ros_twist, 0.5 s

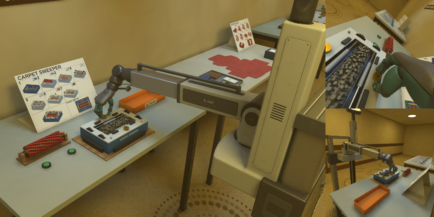R 782 139 86, -1 -1 -100, 13 99 -1, 31, tips 14 24 121, 25 69 123, 6 70 122, -8 29 65, -17 31 56. Base. Camera -285 1101 912, 52 -71 -48, -78 -62 8

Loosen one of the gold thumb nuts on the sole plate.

twist: {linear: {x: 0.000, y: -0.001, z: 0.001}, angular: {x: -0.01, y: 0.01, z: -2.07}}
gripper: {position: 0.032}
thumb: {thumb_x: 0.002, thumb_y: 0.001, thumb_z: 0.001}
index: {index_x: -0.001, index_y: 0.002, index_z: 0.001}
middle: {middle_x: 0.000, middle_y: 0.000, middle_z: 0.000}
ring: {ring_x: 0.000, ring_y: 0.002, ring_z: 0.015}
little: {little_x: -0.001, little_y: 0.002, little_z: 0.025}
cmd_vel: {linear: {x: 0.000, y: 0.000}, angular: {z: 0.000}}
